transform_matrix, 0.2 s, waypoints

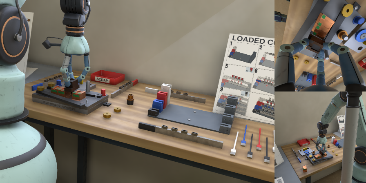R 370 53 87, 1 0 -100, 100 0 1, 27, tips 0 -39 149, 13 7 146, -8 7 145. Base. Camera -483 -500 381, 89 34 -31, 37 -92 7
matrix: 0.003 1.000 0.007 0.370 1.000 -0.003 0.002 0.053 0.002 0.007 -1.000 0.087; gripper: 0.027; thumb: 0.000 -0.039 0.149; index: 0.013 0.007 0.146; middle: -0.008 0.007 0.145
base: 0.000 0.000 0.000

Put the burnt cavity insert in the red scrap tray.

matrix: 0.003 1.000 -0.003 0.383 1.000 -0.003 0.004 0.055 0.004 -0.003 -1.000 0.117; gripper: 0.012; thumb: 0.000 -0.019 0.145; index: 0.015 -0.003 0.144; middle: -0.007 -0.005 0.141
